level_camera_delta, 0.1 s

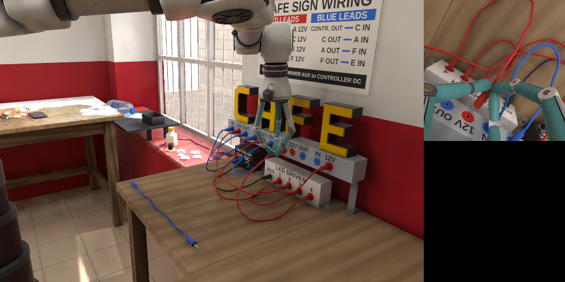R 168 293 831, 4 100 3, -61 0 79, 0, tips 0 -11 199, 1 1 199, -6 3 197. Base. Camera 433, 0 30 95, 100 0 0

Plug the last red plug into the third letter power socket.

R502502501500500499503t500512496i484491492m511493495
